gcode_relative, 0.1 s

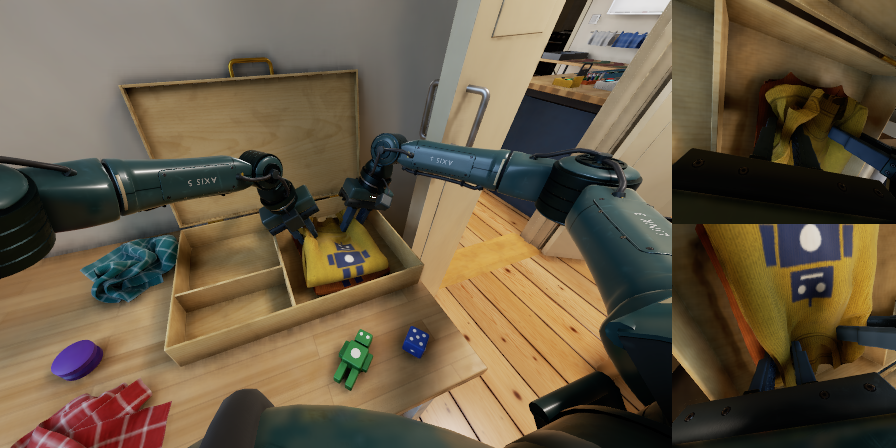R 547 -205 780, 5 36 -93, -4 93 36, 22. L 546 -97 782, 9 -36 -93, 4 -93 36, 22. Base. Head -18 40. Camera 110 -26 1184, 73 -24 -64, -31 -95 0

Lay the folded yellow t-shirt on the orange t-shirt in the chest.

T1 G91 G1 X0.2 Y-0.9 Z0.8 A-0.8 B0.1 C0.0 S29.6
T2 G91 G1 X-0.1 Y1.0 Z0.4 A0.9 B0.2 C0.0 S41.5
